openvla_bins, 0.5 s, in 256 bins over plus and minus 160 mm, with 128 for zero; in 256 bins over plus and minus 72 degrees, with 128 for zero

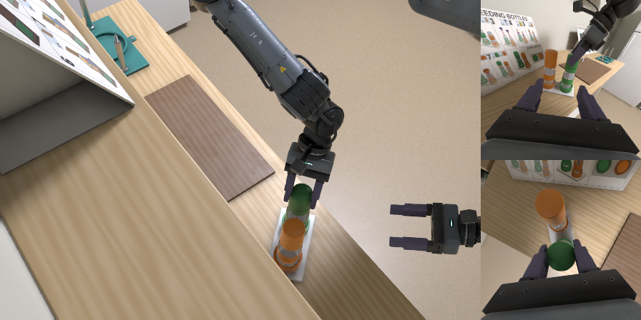R 133 84 1175, -14 83 54, -95 -26 15, 48. L 328 139 1125, -97 -3 26, 17 -82 54, 66. Base. Camera 1197, 1 -54 -84

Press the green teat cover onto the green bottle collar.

128 131 133 128 128 128 115 128 128 128 128 128 128 179 128 128 128
